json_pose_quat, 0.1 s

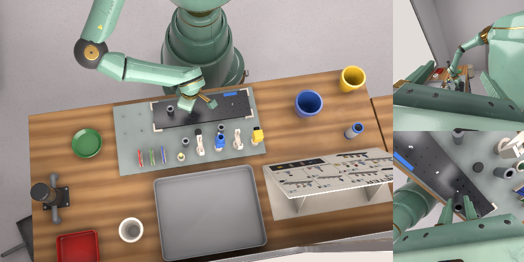R 373 -281 91, -1 0 -100, 58 -81 0, 24. L 381 103 522, -26 -96 -7, -87 26 -42, 110. Base. Camera 794 -536 1367, -25 17 -96, 54 84 1
{"right": {"position": [0.373, -0.281, 0.091], "rotation": [0.001, -0.952, -0.306, 0.004], "gripper": 0.024}, "left": {"position": [0.381, 0.103, 0.522], "rotation": [0.440, 0.310, -0.662, 0.522], "gripper": 0.110}, "base": [0.000, 0.000, 0.000]}

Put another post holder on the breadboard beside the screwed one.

{"right": {"position": [0.373, -0.278, 0.080], "rotation": [0.001, -0.949, -0.315, 0.003], "gripper": 0.000}, "left": {"position": [0.380, 0.103, 0.523]}}
